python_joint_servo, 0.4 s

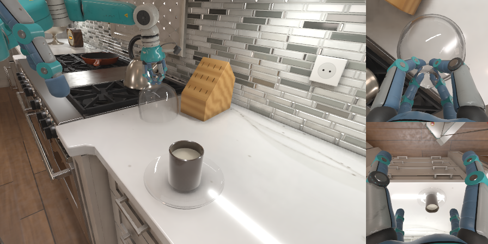R joints 125 27 -74 80 125 -97 -7, 353 39 1226, 0 0 -100, 0 100 0, 126, tips 0 -73 123, 72 0 123, 0 72 123, -72 0 123. L joints 76 106 -78 92 -80 80 -44, 397 617 1059, 12 12 -99, 68 -74 0, 12, tips 0 14 122, 12 0 121, 0 -12 121, -14 0 122. Torso joints 458. Camera 545 -127 1287, -5 88 -46, 100 8 5
right.servo_j([2.189, 0.467, -1.290, 1.391, 2.178, -1.699, -0.117])
right.gripper.move(0.126)
right.move_thumb(0.000, -0.073, 0.123)
right.move_index(0.072, 0.000, 0.123)
right.move_middle(0.000, 0.072, 0.123)
right.move_ring(-0.072, 0.000, 0.123)
left.servo_j([1.334, 1.852, -1.358, 1.603, -1.400, 1.395, -0.771])
left.gripper.move(0.012)
left.move_thumb(0.000, 0.014, 0.122)
left.move_index(0.012, 0.000, 0.121)
left.move_middle(0.000, -0.012, 0.121)
left.move_ring(-0.014, 0.000, 0.122)
torso.move(0.458)

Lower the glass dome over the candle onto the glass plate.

right.servo_j([2.188, 0.469, -1.289, 1.394, 2.178, -1.698, -0.117])
left.servo_j([1.527, 1.780, -1.398, 1.607, -1.388, 1.554, -0.671])
left.gripper.move(0.000)
left.move_thumb(0.000, 0.009, 0.120)
left.move_index(0.004, 0.000, 0.118)
left.move_middle(0.000, -0.003, 0.117)
left.move_ring(-0.004, 0.000, 0.117)
